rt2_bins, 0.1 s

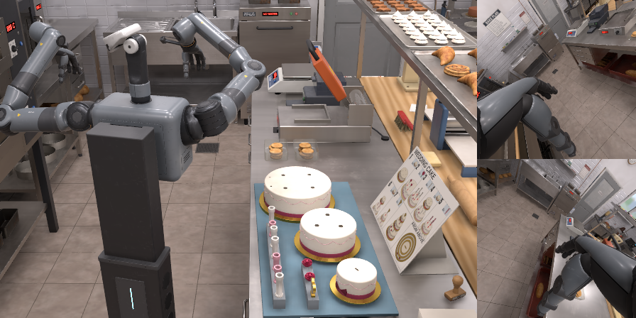R 599 28 460, 0 0 -100, 100 0 0, 96, tips 17 -13 122, 29 106 123, 6 107 125, -18 107 121. L 398 472 477, 0 0 -100, -100 0 0, 96, tips 17 13 122, 29 -106 123, 6 -107 125, -18 -107 121. Base. Camera -1445 -730 1138, 86 24 -45, 26 -97 -2

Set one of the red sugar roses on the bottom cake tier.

0 128 128 128 128 128 128 0 128 128 128 128 128 128 128 128 128 128 128 128 128 128 128 128 128 128 0 128 128 128 128 128 128 128 128 128 128 128 128 128 128 119
